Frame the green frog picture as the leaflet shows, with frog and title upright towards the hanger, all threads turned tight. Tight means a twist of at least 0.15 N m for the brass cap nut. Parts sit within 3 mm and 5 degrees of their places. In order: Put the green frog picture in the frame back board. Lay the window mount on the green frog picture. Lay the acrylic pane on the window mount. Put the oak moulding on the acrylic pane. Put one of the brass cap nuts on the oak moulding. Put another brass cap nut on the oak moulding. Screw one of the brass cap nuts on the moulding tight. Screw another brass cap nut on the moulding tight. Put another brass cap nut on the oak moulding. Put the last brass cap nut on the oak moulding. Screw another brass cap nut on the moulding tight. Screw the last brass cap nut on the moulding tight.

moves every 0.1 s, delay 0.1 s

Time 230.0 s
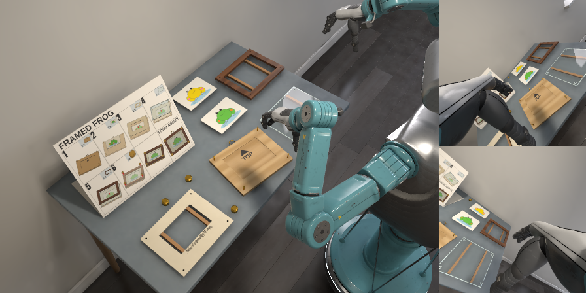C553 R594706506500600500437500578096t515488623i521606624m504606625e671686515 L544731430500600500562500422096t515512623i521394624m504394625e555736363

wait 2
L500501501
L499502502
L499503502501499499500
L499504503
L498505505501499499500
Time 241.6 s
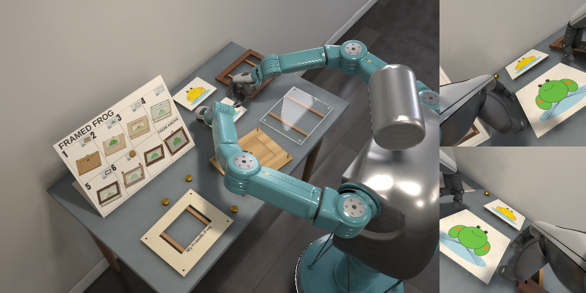C553 R517802533487598484423500564029t515516624i516577625m506544574e615743525 L489802498513598515577500436029t515483624i515423625m506457574e514740404

R500510500 L500511500
R501506500 L500506500
R501503500 L500503500
R500501500
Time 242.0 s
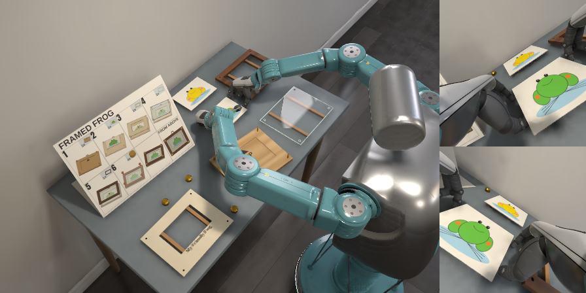C553 R518805533487598484424500565029t515516624i516577625m506544574e615745525 L488805498513598515577500436029t515483624i515423625m506457574e514742405

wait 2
R500500500i499501500 L500500500
R500498500 L501499500
R500497500 L501497500
R499496499 L501495501
R498497498 L501496502
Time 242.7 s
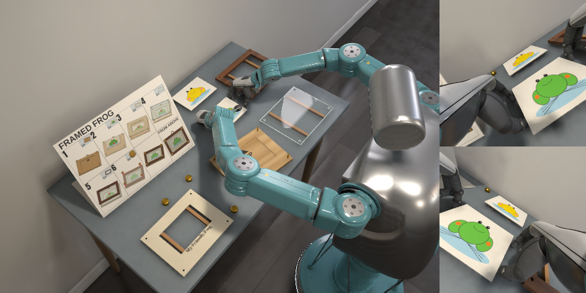C553 R517804533487598484424500565030t515516624i515578625m506544574e615745525 L489804498513598515577500436029t515483624i515422625m506457574e514742405

R497499497 L502499503
R498500497 L502500503
R498500497 L502500503
L502500502
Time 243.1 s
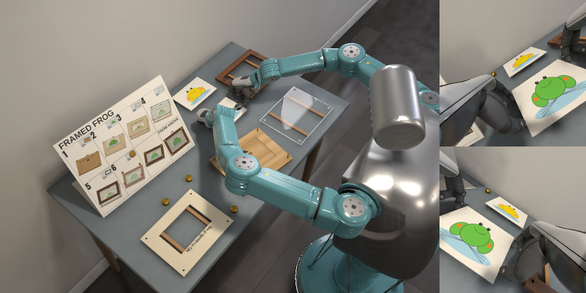C553 R517803532487598484424500565030t514516624i515578625m506544574e614744524 L489804499513598515577500436029t514483624i515423625m506457574e514742405

Rt502501500i501499500 Lt502500500
Lt503501500
Rt503501501 Li501501500
Rt504500501 Lt504501501
R499497498 L501498501
R499494498 L501495501
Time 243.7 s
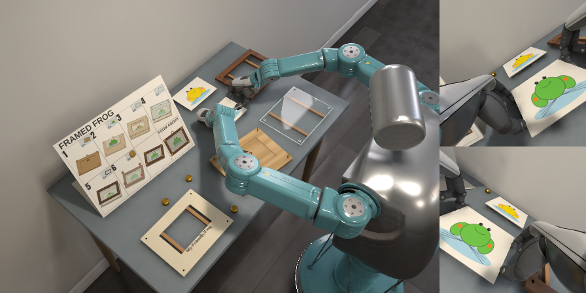C553 R517803532488598485424501565029t514516625i515578625m506544574e614744524 L489804499513598515577500436029t514484624i515423625m506457574e514742405

R499491497t504501500 L502490501t504500500
R499486497i501499501e500489500 L502485501i501500500
R499475498t504501500 L502475502
R498466498t505501500 L502467502e501481498
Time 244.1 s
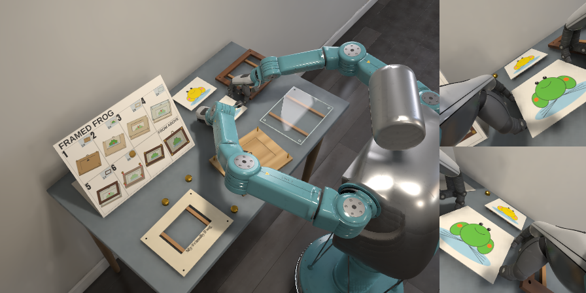C553 R517798532487598485424500565029t514516625i515578626m506544574e615740525 L489799499513598515577500436029t514484625i515423625m506457574e514738405

R499468498i501499500 L502468502t504499500
R499475497 L502475502
R498486497t505500500 L502486502t505499500
L502494502
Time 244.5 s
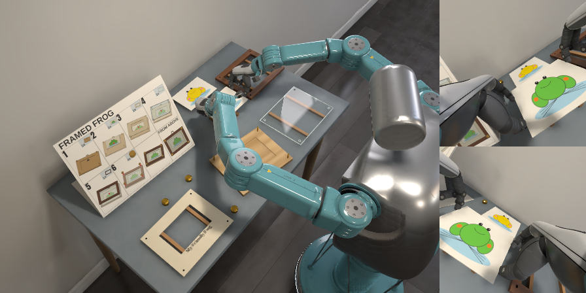C553 R517787532487598485424500565029t515517625i515577626m506544574e615735525 L489787499512598515577500436029t514484624i515423625m506457574e514733404

hold
Ri500499499 L502499502t505500500
R500499495 L503499500
R504499485500501501500 L506499491501501500500
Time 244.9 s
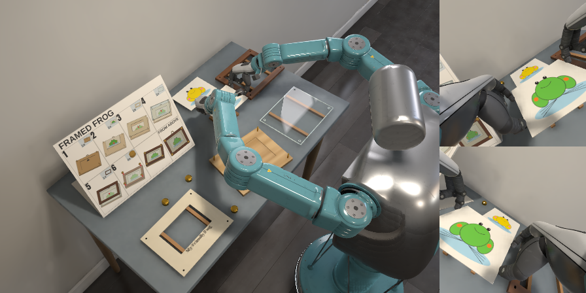C553 R517786532488598485424501565029t515516625i515577625m506544574e615735525 L489786499512598515577500436029t514484624i515423625m506457574e514733404

R510499474500502500500 L511500480501503500500
R516499461500503500500e507489504 L515499469501504500500
R520499453500504500500e507487503 L518499462500505499500
R522499450500505500500t505501499e504489501 L520500459500505499500t506500500e492493456
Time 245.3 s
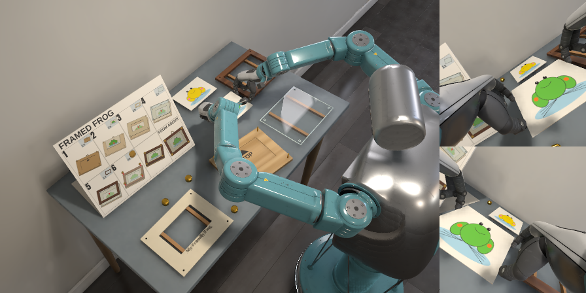C553 R525786515486598486428500569029t515516624i515577625m506544574e619731527 L495786484513598514573501432029t515484624i515423625m506457574e509731389

R522500449499505500500e499491498 L520500459500505499500i499500500e495495456
R522500449499505500500i501500500e495492495 L520500459500505499500e497498456
R522499449499505500500e491492492 L520500458500505499500e499500457
R522500449500505500500t506501501e487493489 L520500458500505499500i501500500e502501457
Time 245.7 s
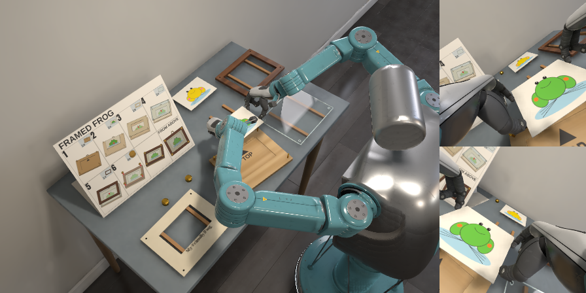C553 R533786497485598487432500574029t515516623i515577625m506544574e618728526 L502786467514598514568501427029t515484624i514423625m506457574e508730370

R521501450500505500500t503501501e483495486 L520501460500505499500t506499500
R518505456499504500500t501501500i500499500m500500499e482498485 L518506465500505499500
R514513465499503500500t501501500 L514513473500504499500
R508520479m500500498 L509520485
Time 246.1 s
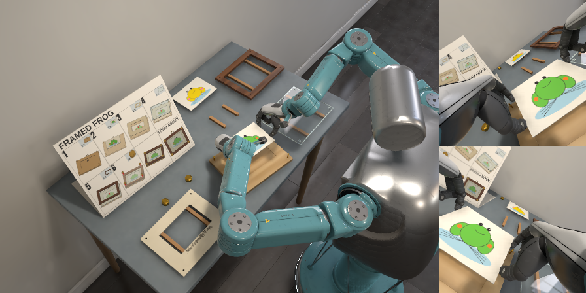C553 R542790478484598488437499578029t513517624i515578625m506544574e611727520 L509790451515598513563501423029t515484624i515423625m506457574e510732354

R502523491 L505525495
R499522497 L503522500
R499517498 L502517501
R499509498 L502509501
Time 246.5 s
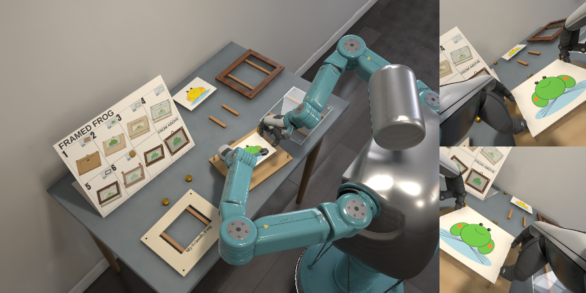C553 R542798477484598488438500578029t513517624i515578625m506544572e609733520 L509798450515598513563501422029t515484624i515423625m506457574e509736353

R499503498500500500500 L502503502
Lt505499501
hold
hold
hold
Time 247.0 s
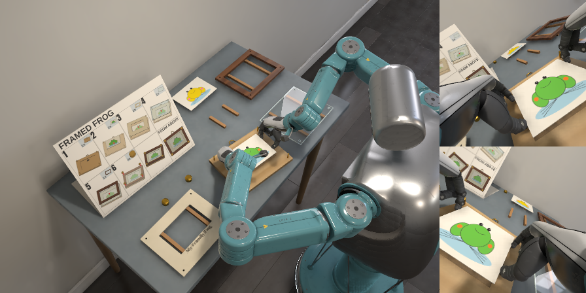C553 R542798477485598488438500578029t513517624i515578625m506544572e609733520 L509799450515598513563501422029t515484625i515423626m506457574e509737353

Lt505498500
Li500500501
hold
Lt505499499
L502500501
R498501498 L501501502
R498503497499500500500 L501502502500501499500i501500499
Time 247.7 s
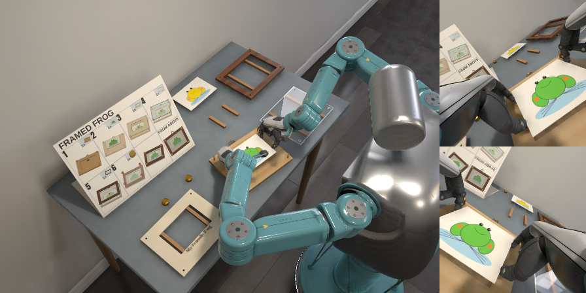C553 R542799477485598488438500578029t513517624i515578625m506544572e609733519 L509799450515598513563501422029t515484624i515423626m506457574e509737353

R499504497499501500500 L501503502
R499503497 L501503502500501500500
R498502498 L501503502
hold
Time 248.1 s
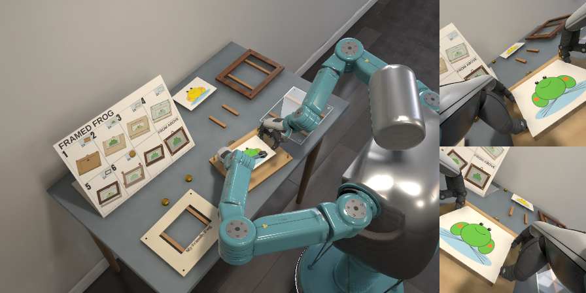C553 R542800477485598488439500579029t513517624i515578625m506544572e608735519 L509800451515598512562500421029t515484624i515423625m506457574e509737354

R499500498 L501501501
R500500499 L501500500
R504500502e503496502 L497500497t504498501
R507499505 L493499494
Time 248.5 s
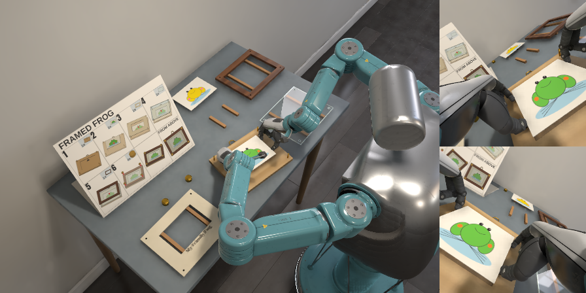C553 R543800478484598487439500579028t515517624i515577625m506544572e609734520 L508800450516598513562500421028t518483625i516423625m506457574e509737353

R506495505 L494495494i499500500
R504490504t500499500i500501500m500500502 L496490497t497501500
R502481502 L498481499e502488497
R501484501 L499484499e501491500
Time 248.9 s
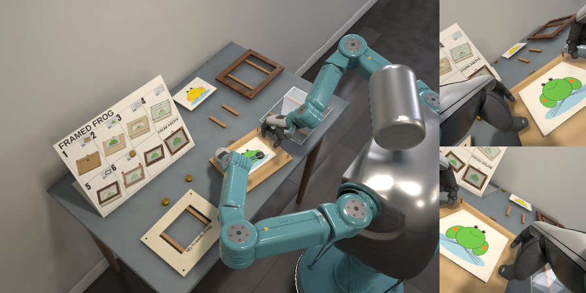C553 R545796479484598487439500579029t515517624i515577625m506543574e612731521 L506796449516598513562500421028t517483625i515423625m506457574e510735351

hold
R499501500
Lt499500499
hold
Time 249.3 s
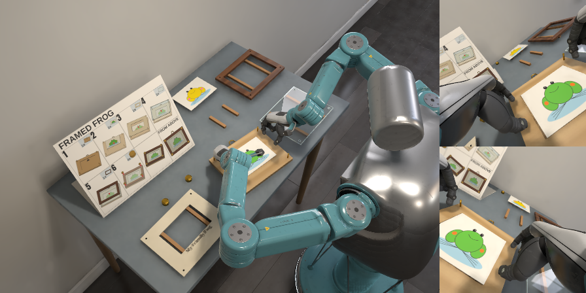C553 R545794479484598487439500579029t515516624i515578625m506544574e612730522 L506794448515598513562500421029t516483625i515423625m506457574e510734351

R500500500 Lt499500500
hold
R500497500 L500497500
R501493500 L500493499
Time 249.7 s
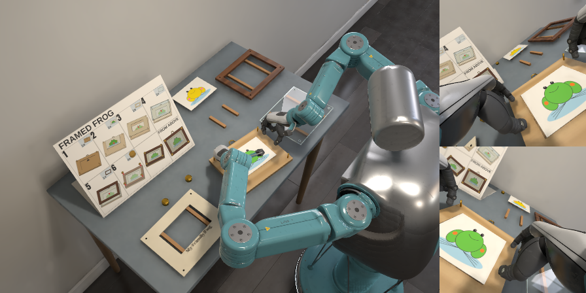C553 R545794479484598487439500579029t515516624i515578625m506544574e612730522 L506794448515598513562500421029t515483624i515423625m506457574e510734351

R501490501 L499489499
R502487502 L498487499
R502487501 L498487499
R501489501 L499489499
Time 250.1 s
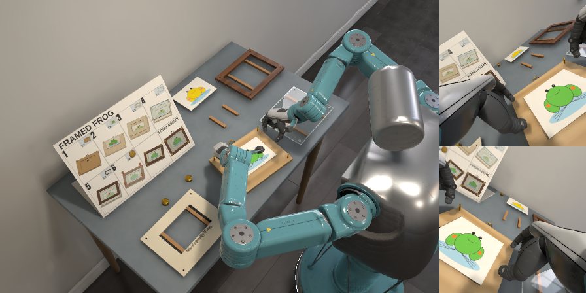C553 R545788479484598487439500579029t515516624i515578625m506544574e613728522 L505789448515598513562500421029t515483624i515423625m506457574e511733350

R500494501 L500494499
R500498500
L500499500
hold
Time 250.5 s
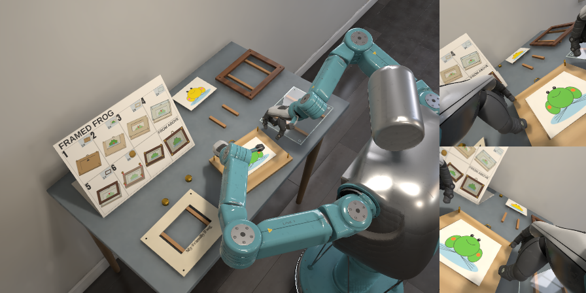C553 R546787480484598487439500579029t515516624i515578625m506544574e613727522 L505787448515598513562500421029t515483624i515423625m506457574e511732349

hold
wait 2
R499503499502500498500 L501494492499498502500
R498505498504499495500 L502487483497496503500
R496507497506499493500 L504481475496494504500
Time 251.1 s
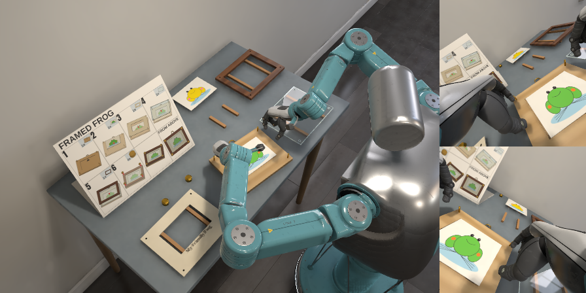C553 R545788479488599490438500579029t515516624i515578625m506544574e611727521 L506784444513599511564500423029t515483624i515423625m506457574e512732346

R495509497507499492500 L505478470495492505500
R496509497506499492500 L505477468494491506500
R497507497505499494500 L505477469493492506500
R498504499503500497500e494498493 L504481474494493505500
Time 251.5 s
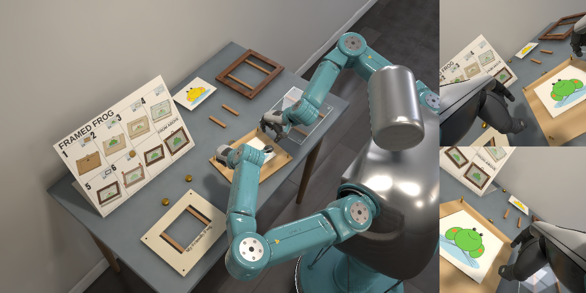C553 R544791478498600498437500578029t515516624i515578625m506544574e605727515 L507776432504600506572501431029t515483624i515423625m506457574e516730338

R500501500501500499500e498495496 L503485480495495503500
R500500500e500497499 L502492489497497501500
hold
L500500500
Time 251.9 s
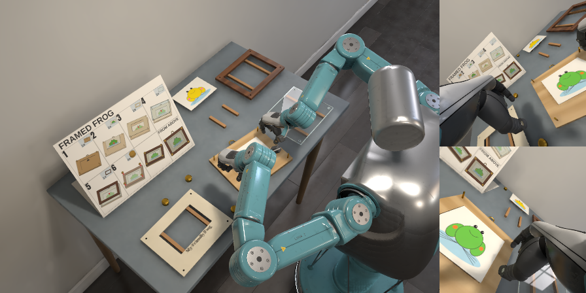C553 R544792478500600500437500578029t515516624i515578625m506544574e605726514 L508770425500600501577500436029t515483624i515423625m506457574e517729336

hold
hold
L500500500
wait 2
R500503500
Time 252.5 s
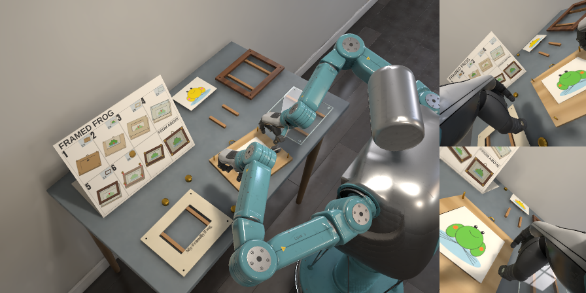C553 R544792478500600500437500578029t515516624i515578625m506544574e605726514 L508770425500600500576500436029t515483624i515423625m506457574e517729336

R500507500
R500510500
R500512500
R500512500
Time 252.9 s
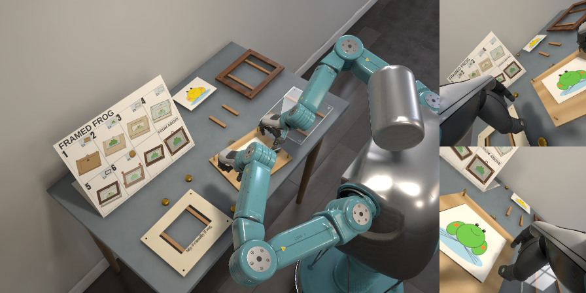C553 R544796478500600500437500578029t515516624i515578625m506544574e604728514 L508770425500600500576500436029t515483624i515423625m506457574e517729336

R500512500
R500510500
R500508500
hold
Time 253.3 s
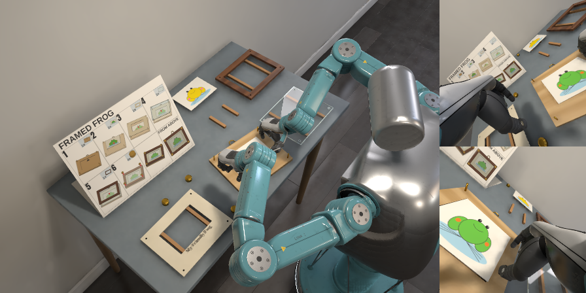C553 R544800478500600500437500578029t515516624i515578625m506544574e604731514 L508770425500600500576500436029t515483624i515423625m506457574e517729336

R500502501
hold
R500500500
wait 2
R499500499
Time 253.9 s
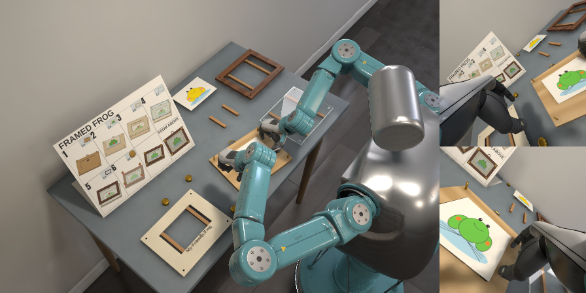C553 R544801478500600500437500578029t515516624i515578625m506544574e603731514 L508770425500600500576500436029t515483624i515423625m506457574e517729336

R498501499
hold
R499501499
R499501499
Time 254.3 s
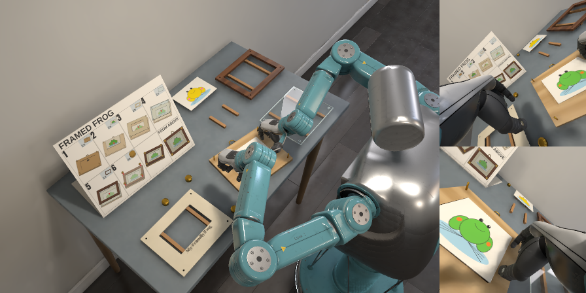C553 R543801478500600500437500578029t515516624i515578625m506544574e603732513 L508770425500600500576500436029t515483624i515423625m506457574e517729336

R498502499
hold
R499502498
R499502498i500500501
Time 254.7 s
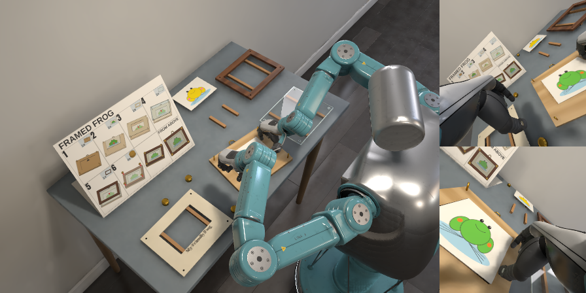C553 R542801478500600500437500578029t514516624i515578625m506544574e603732513 L508770425500600500576500436029t515483624i515423625m506457574e517729336

R499501498
R499501498
hold
R499502499
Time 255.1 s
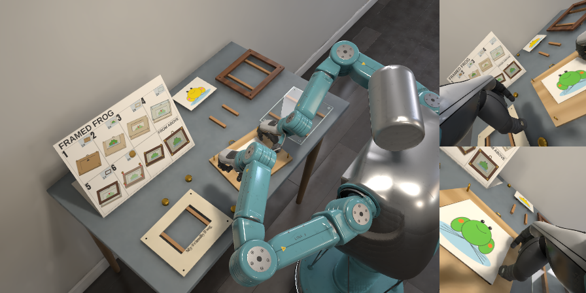C553 R542801477500600500437500578029t515516624i515577626m506544574e602732512 L508770425500600500576500436029t515483624i515423625m506457574e517729336

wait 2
R500500500
R501499500
R502495501
R502490501
R501483501
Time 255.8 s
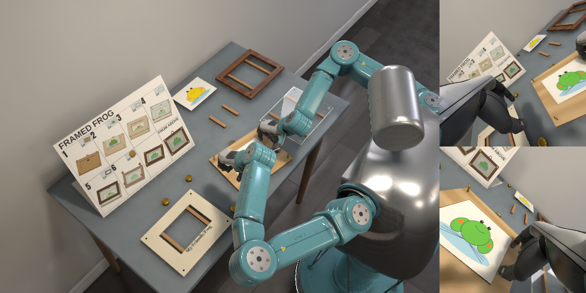C553 R542799477500600500437500578029t515516624i515577626m506544574e603731513 L508770425500600500576500436029t515483624i515423625m506457574e517729336

R500479500
R500481500
R500485500
R500491501
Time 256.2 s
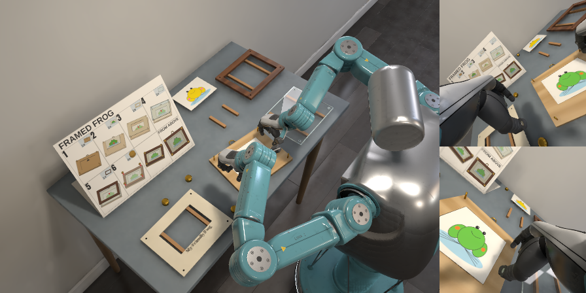C553 R543791477500600500437500578029t515516624i515577626m506544574e604727513 L508770425500600500576500436029t515483624i515423625m506457574e517729336

hold
hold
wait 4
B499503500
B497512500
